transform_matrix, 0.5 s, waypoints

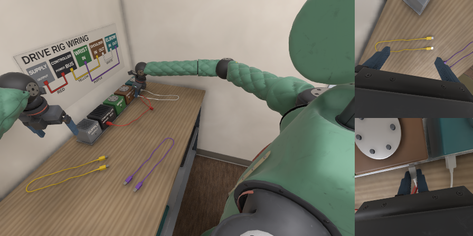R 1020 -222 867, 31 14 -94, 42 -91 0, 15. L 757 301 1053, 13 -12 -98, -68 -74 0, 110. Base. Camera 137 334 1485, 52 -57 -64, -74 -67 0
right matrix: 0.853 0.421 0.308 1.020 0.396 -0.907 0.142 -0.222 0.340 0.001 -0.941 0.867; gripper: 0.015
left matrix: 0.725 -0.677 0.128 0.757 -0.667 -0.736 -0.119 0.301 0.175 0.001 -0.985 1.053; gripper: 0.110
base: 0.000 0.000 0.000

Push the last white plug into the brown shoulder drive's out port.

right matrix: 0.854 0.413 0.316 1.032 0.388 -0.911 0.141 -0.217 0.346 0.002 -0.938 0.867; gripper: 0.000
left matrix: 0.725 -0.677 0.127 0.757 -0.667 -0.736 -0.119 0.301 0.174 0.001 -0.985 1.053
